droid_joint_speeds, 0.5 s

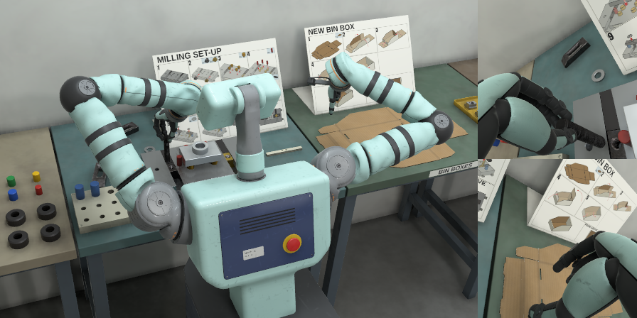R joints 149 119 -99 134 -140 123 -148, 420 -391 201, 0 0 -100, 81 -58 0, 29, tips 13 11 104, 13 68 105, 5 36 62. L joints 148 59 -102 125 126 -106 154, 471 104 156, 0 0 -100, -87 -50 0, 8, tips 13 -29 104, 20 -49 105, 5 -50 105. Torso joints 116. Base. Camera -892 449 1135, 74 -31 -60, -36 -93 4

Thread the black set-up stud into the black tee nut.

[0.00, 0.00, 0.00, 0.00, 0.00, 0.00, 0.00, 0.64, 0.000, 0.000, 0.000, 0.000, 0.000, 0.000, 0.000, 0.000, 0.000, -0.07, -0.09, -0.02, 0.03, -0.12, 0.08, 0.11, 1.00, 0.000, 0.000, 0.000, 0.000, 0.000, 0.000, 0.000, 0.000, 0.000, 0.000, 0.000, 0.000, 0.000]
